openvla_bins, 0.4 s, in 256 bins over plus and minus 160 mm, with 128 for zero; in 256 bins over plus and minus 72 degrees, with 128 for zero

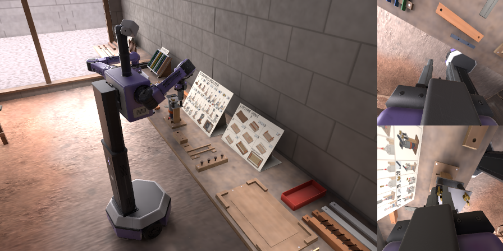R -59 -212 2042, 1 85 52, -61 42 -67, 14. L -443 -386 2306, 1 85 53, 71 37 -60, 34. Base. Camera 1131, -1 -85 -52

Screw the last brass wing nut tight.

128 129 129 128 200 172 0 128 128 128 128 128 128 92 128 128 128
